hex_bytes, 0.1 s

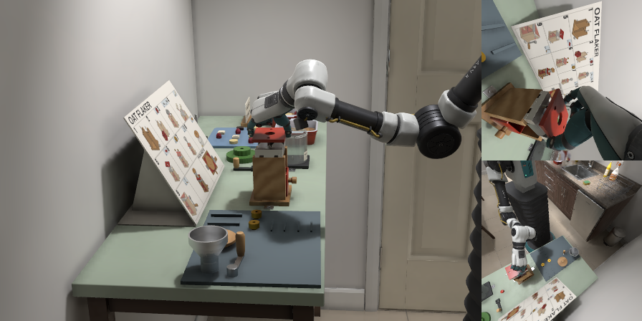R 56 435 1506, 8 76 65, -99 0 13, 51, tips 16 2 125, 16 90 126, 7 45 63, -10 42 56, -22 42 51. Base. Camera 609, -1 32 95, 100 4 0

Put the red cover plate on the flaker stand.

80D804816800800800A11800800800800800800800800800800800800800800800800800800
